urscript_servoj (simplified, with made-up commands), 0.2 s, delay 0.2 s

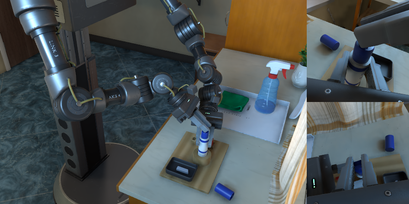R joints 29 16 -73 95 35 -63 -145, 569 -53 171, 78 11 -62, 13 -99 0, 14. L joints 38 10 -70 52 -19 18 -150, 572 -59 104, 31 -88 -36, -94 -34 0, 31. Torso joints 846. Base. Camera 846 -818 827, -44 69 -57, 84 54 0
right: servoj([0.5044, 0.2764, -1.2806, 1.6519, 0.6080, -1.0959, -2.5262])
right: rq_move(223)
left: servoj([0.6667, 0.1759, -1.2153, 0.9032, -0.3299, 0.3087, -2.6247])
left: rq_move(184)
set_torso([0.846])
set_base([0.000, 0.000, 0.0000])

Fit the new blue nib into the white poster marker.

right: servoj([0.4956, 0.2738, -1.2728, 1.6278, 0.5857, -1.0736, -2.5089])
right: rq_move(255)
left: servoj([0.6697, 0.1722, -1.2166, 0.8931, -0.3322, 0.3148, -2.6242])
left: rq_move(254)
